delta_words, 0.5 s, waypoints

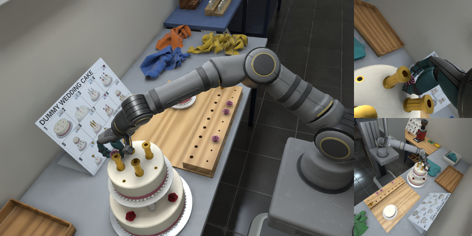R -260 629 497, -4 100 2, -97 -4 23, 28, tips 12 17 105, 20 56 106, 5 58 106. Base. Camera 902, -8 71 70, 99 11 0

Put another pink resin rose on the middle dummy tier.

R right 13 up 68 away 8 cw 1 open 13t500495500i500509500m500508500 B500500500
